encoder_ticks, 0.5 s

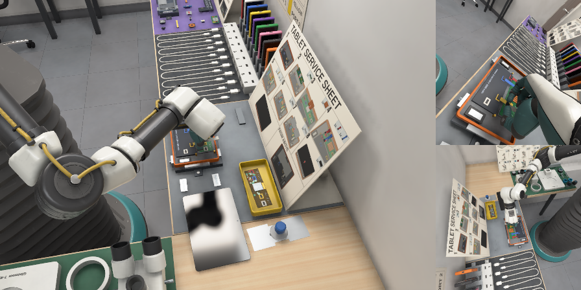R joints -10 55 102 80 -60 -50, 369 -391 805, 0 -1 -100, 62 78 0, 1, tips 18 34 106, 19 57 108, 6 44 64, -10 41 57, -22 41 52. Torso joints 372. Base. Camera -60 -851 1541, 48 43 -77, 65 -76 -2
1935,2669,3210,2962,1370,1476,1,18,34,106,19,57,108,6,44,64,-10,41,57,-22,41,52,372,0,0,2048

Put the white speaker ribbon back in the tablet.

1813,2722,3292,2965,1483,1521,0,19,38,104,20,53,106,6,45,63,-10,41,56,-22,42,51,372,0,0,2048
